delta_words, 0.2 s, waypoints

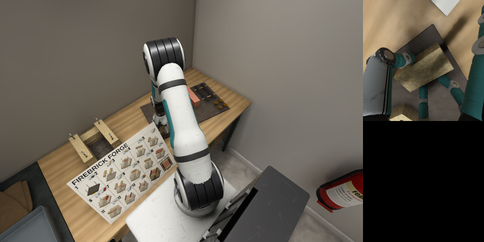R -116 855 596, 0 100 0, -49 0 87, 58, tips 0 -37 146, 112 -37 129, 21 30 147, -22 30 147, -111 -36 131. Base. Camera 900, 0 80 61, 100 0 0

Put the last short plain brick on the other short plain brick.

R right 0 close 2t500500500i500500500m499499500r501498500l498499498 B500500500
